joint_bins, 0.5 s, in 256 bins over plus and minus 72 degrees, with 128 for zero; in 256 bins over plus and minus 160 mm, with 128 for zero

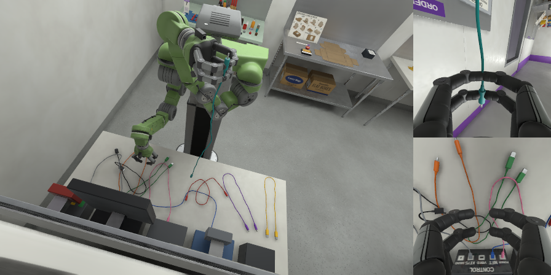R joints 5 -29 78 73 106 164 10, 442 -230 130, 5 0 -100, 0 100 0, 22, tips 18 -19 131, 18 19 131, -18 19 130, -18 -19 131. L joints -50 70 65 25 43 114 72, 494 91 847, 64 77 1, -77 64 0, 0, tips 19 5 129, 18 -4 130, -18 -10 129, -18 11 129. Torso joints 749. Base. Camera 893 94 1124, -59 -2 -81, -23 96 14

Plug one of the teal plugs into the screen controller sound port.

128 128 128 128 128 128 128 45 128 128 128 128 128 128 128 128 128 128 128 128 128 132 126 127 128 127 129 0 128 128 128 128 128 128 128 128 128 128 128 128 128 128 128 128
